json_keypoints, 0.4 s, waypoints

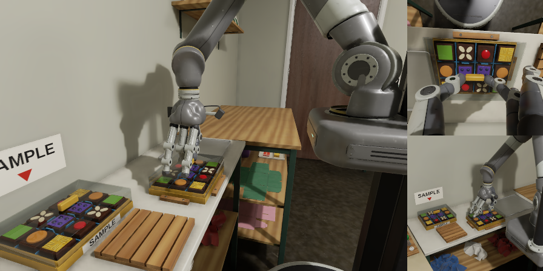R 490 63 79, -1 3 -100, -1 100 3, 39, tips 0 -33 175, 30 108 170, 0 30 178, -30 95 176. Camera 241 657 336, 31 -91 -28, -95 -32 0
{"arm": {"points": [490.4, 59.4, 199.1, 490.2, 33.5, 78.2, 489.3, 93.0, 80.1], "thumb": [0.0, -33.0, 175.4], "index": [30.3, 107.8, 170.4], "middle": [0.0, 29.8, 177.9], "ring": [-30.3, 95.3, 176.4]}}

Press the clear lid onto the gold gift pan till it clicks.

{"arm": {"points": [489.5, 58.5, 199.1, 490.2, 29.9, 77.8, 489.2, 96.6, 80.5], "thumb": [0.0, -37.4, 175.7], "index": [30.3, 108.7, 169.7], "middle": [0.0, 33.7, 178.1], "ring": [-30.3, 95.2, 176.5]}}
